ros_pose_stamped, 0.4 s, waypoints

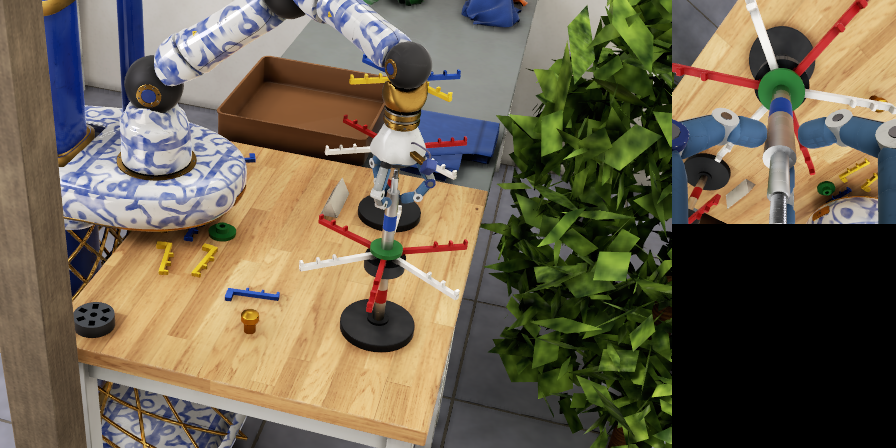R 576 -170 282, 0 -1 -100, -97 -25 0, 27, tips 0 -22 132, 17 10 132, -20 10 132. Base. Camera 794 -1542 1132, -19 82 -55, 96 27 7
pose: {position: {x: 0.5757, y: -0.1702, z: 0.2819}, orientation: {x: 0.791, y: -0.611, z: 0.002, w: 0.002}}
gripper: {position: 0.0268}
thumb: {thumb_x: 0.0000, thumb_y: -0.0221, thumb_z: 0.1319}
index: {index_x: 0.0173, index_y: 0.0098, index_z: 0.1322}
middle: {middle_x: -0.0197, middle_y: 0.0102, middle_z: 0.1323}
base: {forward: 0.0000, left: 0.0000, turn_left: 0.000}

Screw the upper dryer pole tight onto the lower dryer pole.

pose: {position: {x: 0.5754, y: -0.1696, z: 0.2812}, orientation: {x: 0.983, y: -0.184, z: 0.001, w: 0.000}}
gripper: {position: 0.0304}
thumb: {thumb_x: 0.0000, thumb_y: -0.0230, thumb_z: 0.1328}
index: {index_x: 0.0200, index_y: 0.0113, index_z: 0.1326}
middle: {middle_x: -0.0202, middle_y: 0.0117, middle_z: 0.1322}
base: {forward: 0.0000, left: 0.0001, turn_left: 0.000}
